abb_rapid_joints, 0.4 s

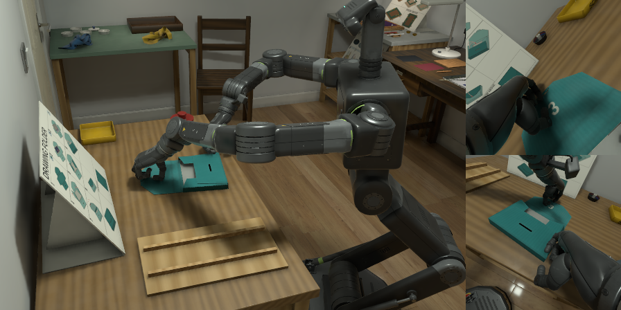R joints 89 37 -90 106 77 -51 50, 470 -9 21, -26 28 -92, 86 50 -9, 18, tips 17 24 106, 17 70 108, 6 44 74, -10 40 66, -22 39 60. L joints 101 28 -111 74 64 -49 63, 673 160 -1, 4 0 -100, -100 -2 -4, 8, tips 17 -29 106, 18 -62 105, 7 -43 72, -10 -40 63, -21 -39 58. Torso joints 232. Base. Camera 294 1321 783, 9 -86 -50, -99 -11 2
T_ROB_R: MoveAbsJ [89.4,36.7,-89.9,105.8,76.7,-51.1,50.2], vmax, fine, tool0;
T_ROB_R: g_MoveTo 18.2;
T_ROB_R: Set_thumb [16.6,24.0,106.3];
T_ROB_R: Set_index [16.8,70.3,107.7];
T_ROB_R: Set_middle [6.2,44.0,74.1];
T_ROB_R: Set_ring [-10.0,40.0,66.3];
T_ROB_R: Set_little [-21.5,38.9,59.9];
T_ROB_L: MoveAbsJ [101.4,28.1,-111.3,74.2,64.4,-49.3,62.7], vmax, fine, tool0;
T_ROB_L: g_MoveTo 8.1;
T_ROB_L: Set_thumb [17.3,-29.4,105.7];
T_ROB_L: Set_index [18.5,-61.6,104.7];
T_ROB_L: Set_middle [6.5,-43.4,72.4];
T_ROB_L: Set_ring [-9.5,-39.8,63.3];
T_ROB_L: Set_little [-21.2,-38.8,57.6];
Set_torso [232.5];
Set_base [0.0,0.0,0.0];

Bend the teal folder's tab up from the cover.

T_ROB_R: MoveAbsJ [89.2,36.6,-90.1,105.4,77.2,-51.3,49.7], vmax, fine, tool0;
T_ROB_R: g_MoveTo 19.1;
T_ROB_R: Set_thumb [16.2,23.9,106.3];
T_ROB_R: Set_index [15.8,71.8,109.1];
T_ROB_R: Set_middle [6.2,44.0,74.2];
T_ROB_R: Set_ring [-10.2,40.0,66.6];
T_ROB_R: Set_little [-21.2,38.7,60.2];
T_ROB_L: MoveAbsJ [100.9,30.0,-110.1,70.4,69.9,-48.9,54.3], vmax, fine, tool0;
T_ROB_L: g_MoveTo 19.9;
T_ROB_L: Set_thumb [17.2,-23.9,106.2];
T_ROB_L: Set_index [16.2,-74.8,109.1];
T_ROB_L: Set_middle [6.5,-43.6,74.1];
T_ROB_L: Set_ring [-9.5,-39.8,65.0];
T_ROB_L: Set_little [-21.1,-39.1,59.1];
Set_base [-0.1,0.1,0.0];
